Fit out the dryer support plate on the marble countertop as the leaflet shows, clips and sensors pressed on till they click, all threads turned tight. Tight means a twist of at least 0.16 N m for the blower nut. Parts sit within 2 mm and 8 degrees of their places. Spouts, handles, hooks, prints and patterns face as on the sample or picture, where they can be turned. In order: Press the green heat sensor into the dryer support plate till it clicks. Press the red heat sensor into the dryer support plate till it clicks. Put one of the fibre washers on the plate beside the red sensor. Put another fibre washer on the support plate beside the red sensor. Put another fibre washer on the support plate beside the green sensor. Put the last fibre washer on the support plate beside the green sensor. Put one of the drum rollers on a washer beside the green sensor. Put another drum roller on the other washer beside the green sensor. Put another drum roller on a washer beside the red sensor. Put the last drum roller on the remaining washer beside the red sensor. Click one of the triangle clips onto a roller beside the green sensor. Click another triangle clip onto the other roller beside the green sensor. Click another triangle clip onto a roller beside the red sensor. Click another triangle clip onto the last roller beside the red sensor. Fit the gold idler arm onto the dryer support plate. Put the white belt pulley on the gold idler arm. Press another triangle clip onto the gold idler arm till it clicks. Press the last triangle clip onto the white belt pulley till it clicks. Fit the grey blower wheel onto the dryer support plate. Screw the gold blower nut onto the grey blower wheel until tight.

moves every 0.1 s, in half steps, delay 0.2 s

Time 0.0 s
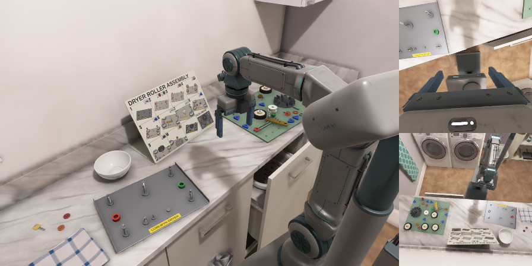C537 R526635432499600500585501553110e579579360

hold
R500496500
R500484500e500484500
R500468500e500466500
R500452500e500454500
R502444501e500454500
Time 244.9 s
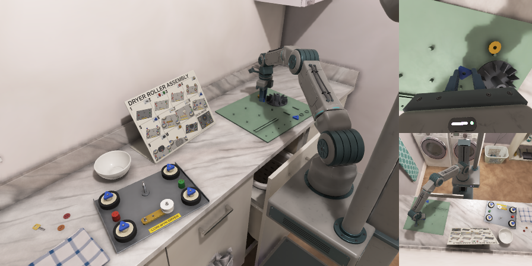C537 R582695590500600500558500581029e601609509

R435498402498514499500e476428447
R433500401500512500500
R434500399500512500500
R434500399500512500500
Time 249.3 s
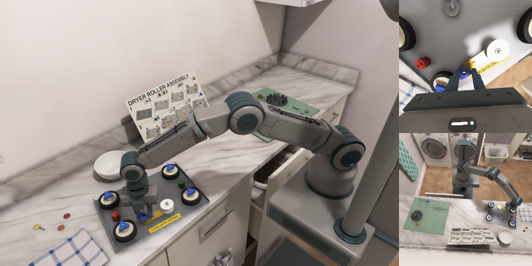C537 R449698394500600499600500507029e529604408

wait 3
R502500501498500499500
R501502503496500500500
R501506503
R501510503
R502510501
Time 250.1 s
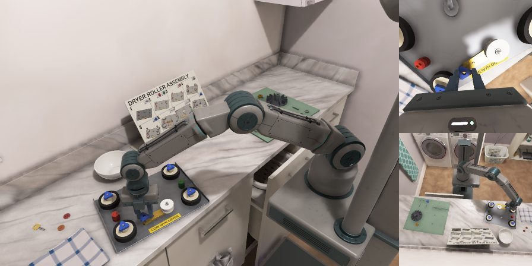C537 R449699394500600498600500507029e529604408

hold
hold
hold
hold
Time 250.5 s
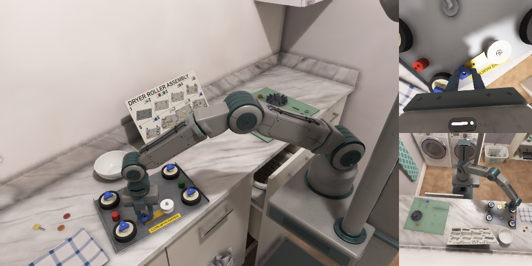C537 R449700394500600498600500507029e529604409

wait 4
R503504499
R503510499
R503516499
R503522499
R503522499
R502526501
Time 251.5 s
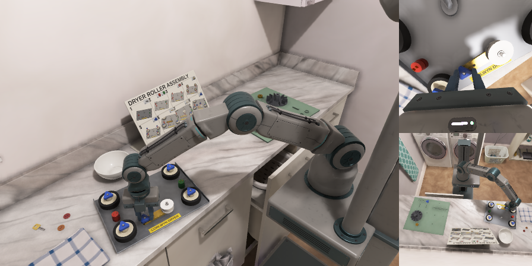C537 R449702394499600498600501507029e529605409

R502530501
R502534501
hold
hold
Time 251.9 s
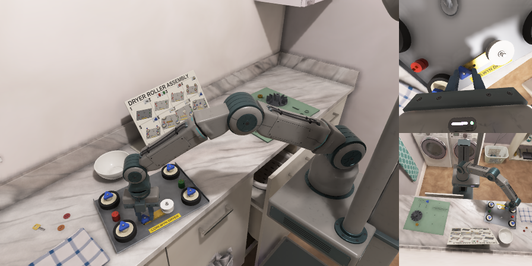C537 R449702394499600497600502507029e528605409

R503532499
hold
R503530499
R503520499
R503508499499502497500
R503500499
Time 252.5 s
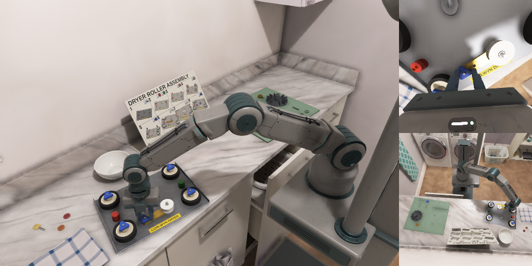C537 R449702394499600498600501507029e528605408

R503494499
R503492499
hold
hold
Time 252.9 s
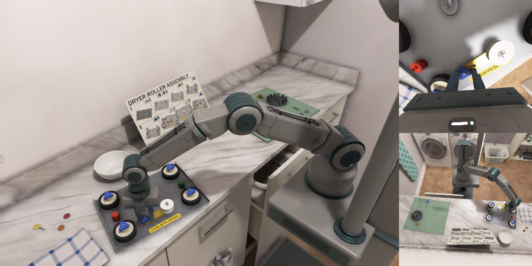C537 R449702394499600498600501507029e529605409

R503494499499500497510
R503492499
R503474499
R505454504500502500500
R522440523
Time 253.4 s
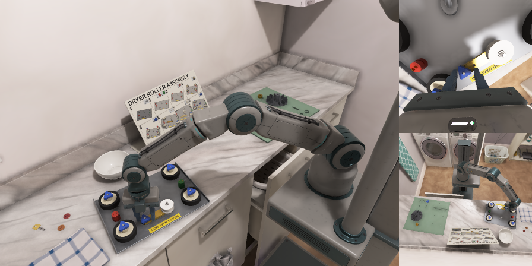C537 R450702394500600497600500508039e528605409

R546438543500504500500
R567458564
R580482574500504500500
R586500581501506498500
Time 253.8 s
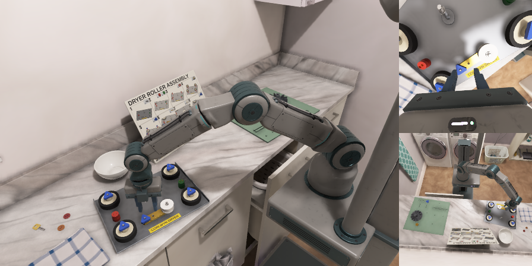C537 R454691398500600497600500506039e534595411

R586500581501506498500
R587500579
R587500579500504500500
R587500579500506500500
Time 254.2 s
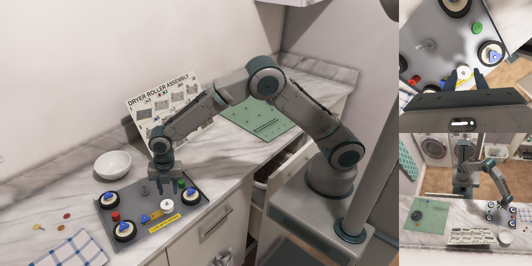C537 R470689414500600498600500503039e544581418

R585500579501506498503
R585500579501504498500
R586500581501504498500
R586500581500506500500
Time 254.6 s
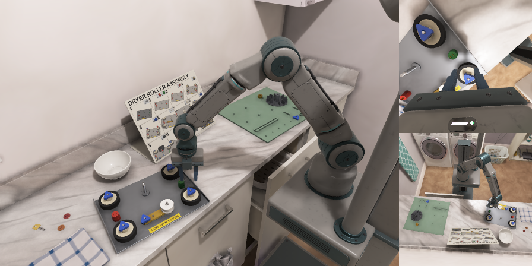C537 R486689428499600498600501499039e555572425

R586500581500506500500
R585500579501504498500
R585500579501504498500
R585500579501506498500
